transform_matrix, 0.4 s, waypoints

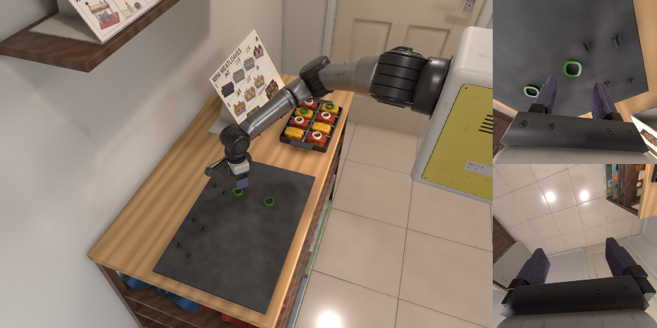R 598 5 520, 0 0 -100, 0 100 0, 94. L 8 641 73, 0 0 -100, 63 78 0, 56. Base. Camera -692 188 992, 60 36 -72, 47 -88 -5
right matrix: -1.000 0.000 -0.001 0.598 0.000 1.000 0.001 0.005 0.001 0.001 -1.000 0.520; gripper: 0.094
left matrix: -0.778 0.629 -0.001 0.008 0.629 0.778 0.002 0.641 0.002 0.001 -1.000 0.073; gripper: 0.056
base: 0.000 0.000 0.000

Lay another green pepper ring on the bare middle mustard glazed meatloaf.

right matrix: -1.000 0.000 -0.001 0.598 0.000 1.000 0.000 0.005 0.001 0.000 -1.000 0.520
left matrix: -0.778 0.628 -0.003 -0.001 0.628 0.778 0.004 0.642 0.005 0.001 -1.000 0.047
